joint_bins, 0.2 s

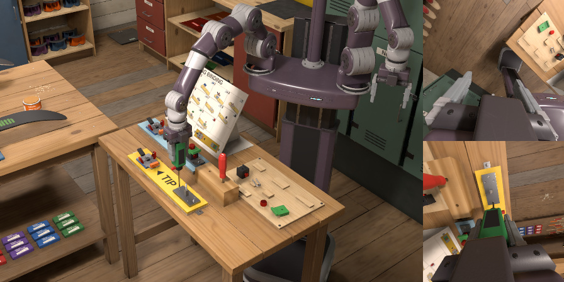R joints 19 36 48 55 0 41 -79, 491 -342 177, 0 0 -100, 86 -51 0, 46. L joints 37 -4 -4 136 0 52 -37, 248 334 428, 0 0 -100, 0 -100 0, 94. Torso joints 899. Base. Camera 2002 431 1346, -77 -33 -55, -39 92 0

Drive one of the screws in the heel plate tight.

128 128 128 128 128 128 128 98 128 128 128 128 128 128 128 255 128 128 128 128
